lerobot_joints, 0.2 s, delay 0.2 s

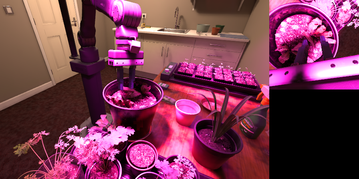R joints 33 52 49 -9 67 -1, 628 -435 244, 10 -24 -97, -50 -85 16, 31. Camera 838 -780 476, -39 76 -52, 89 46 1
{"j1.pos": 33.1, "j2.pos": 51.9, "j3.pos": 48.7, "j4.pos": -9.0, "j5.pos": 67.3, "j6.pos": -0.8, "grip.pos": 29}

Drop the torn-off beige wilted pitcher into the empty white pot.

{"j1.pos": 32.9, "j2.pos": 50.6, "j3.pos": 51.4, "j4.pos": -6.9, "j5.pos": 70.5, "j6.pos": -15.3, "grip.pos": 29}
